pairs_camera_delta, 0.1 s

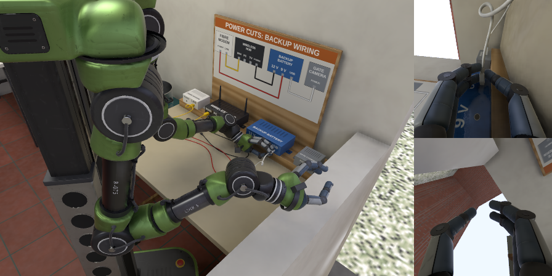R 301 103 765, 87 -22 44, -37 -89 28, 22, tips 0 -20 146, 12 19 147, -12 19 147. L 266 58 1264, 79 31 -53, 7 81 58, 2, tips 0 9 145, 12 -10 146, -12 -10 147. Base. Camera 865, 2 -80 -61

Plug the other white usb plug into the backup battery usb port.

R: position x=+1 y=+0 z=+1 rotation rx=-0.2 ry=+0.0 rz=+0.1 grip=-1 thumb thumb_x=+0 thumb_y=+0 thumb_z=+0 index index_x=+0 index_y=-1 index_z=+0 middle middle_x=+0 middle_y=-1 middle_z=+0 | L: position x=+7 y=-6 z=+6 rotation rx=-0.3 ry=-0.3 rz=-1.4 grip=-2 thumb thumb_x=+0 thumb_y=-27 thumb_z=-17 index index_x=+0 index_y=+21 index_z=-11 middle middle_x=+0 middle_y=+24 middle_z=-12 | base forward=+0 left=+0 turn_left=+0.0
